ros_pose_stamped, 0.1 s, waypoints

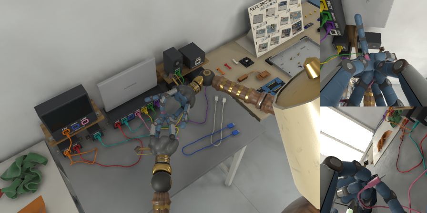R 709 -70 180, -11 99 -9, -27 -12 -96, 19, tips 0 -20 163, 137 0 165, 0 19 162, -136 0 166. L 674 -60 188, 79 -60 9, 42 65 63, 6, tips 0 13 179, 13 0 179, 0 -13 179, -13 0 179. Base. Camera 87 302 1184, 52 -31 -80, -56 -83 -5
right_pose: {position: {x: 0.7094, y: -0.0703, z: 0.1799}, orientation: {x: -0.736, y: 0.064, z: 0.130, w: 0.662}}
right_gripper: {position: 0.0195}
right_thumb: {thumb_x: 0.0000, thumb_y: -0.0199, thumb_z: 0.1625}
right_index: {index_x: 0.1366, index_y: 0.0001, index_z: 0.1650}
right_middle: {middle_x: 0.0001, middle_y: 0.0192, middle_z: 0.1624}
right_ring: {ring_x: -0.1360, ring_y: -0.0001, ring_z: 0.1661}
left_pose: {position: {x: 0.6738, y: -0.0595, z: 0.1877}, orientation: {x: 0.419, y: 0.531, z: 0.014, w: 0.737}}
left_gripper: {position: 0.0062}
left_thumb: {thumb_x: 0.0000, thumb_y: 0.0126, thumb_z: 0.1792}
left_index: {index_x: 0.0129, index_y: 0.0000, index_z: 0.1791}
left_middle: {middle_x: -0.0001, middle_y: -0.0132, middle_z: 0.1793}
left_ring: {ring_x: -0.0131, ring_y: -0.0003, ring_z: 0.1792}
base: {forward: 0.0000, left: 0.0000, turn_left: 0.000}

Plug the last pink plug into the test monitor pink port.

right_pose: {position: {x: 0.7097, y: -0.0703, z: 0.1797}, orientation: {x: -0.735, y: 0.064, z: 0.130, w: 0.662}}
right_gripper: {position: 0.0202}
right_thumb: {thumb_x: 0.0000, thumb_y: -0.0201, thumb_z: 0.1625}
right_index: {index_x: 0.1444, index_y: 0.0001, index_z: 0.1591}
right_middle: {middle_x: 0.0001, middle_y: 0.0193, middle_z: 0.1625}
right_ring: {ring_x: -0.1415, ring_y: -0.0001, ring_z: 0.1620}
left_pose: {position: {x: 0.6737, y: -0.0597, z: 0.1878}, orientation: {x: 0.419, y: 0.530, z: 0.014, w: 0.737}}
left_gripper: {position: 0.0048}
left_thumb: {thumb_x: 0.0000, thumb_y: 0.0116, thumb_z: 0.1787}
left_index: {index_x: 0.0125, index_y: 0.0003, index_z: 0.1785}
left_middle: {middle_x: -0.0005, middle_y: -0.0125, middle_z: 0.1788}
left_ring: {ring_x: -0.0129, ring_y: -0.0003, ring_z: 0.1796}
base: {forward: 0.0001, left: -0.0006, turn_left: 0.000}
